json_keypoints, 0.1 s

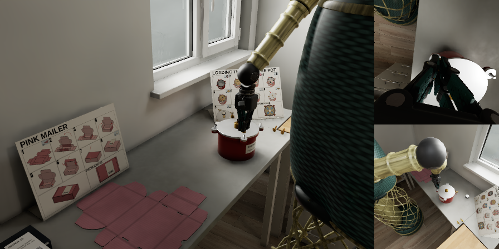R 583 -130 191, 0 0 -100, 96 29 0, 3. Base. Camera -343 757 810, 76 -49 -44, -54 -84 0
{"arm": {"points": [583.1, -129.2, 311.2, 571.8, -132.9, 191.3, 593.8, -126.2, 191.2]}, "base": [0.0, 0.0, 0.000]}

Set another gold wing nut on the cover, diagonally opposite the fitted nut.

{"arm": {"points": [582.4, -129.1, 309.7, 572.6, -132.4, 189.7, 591.8, -126.6, 189.7]}}
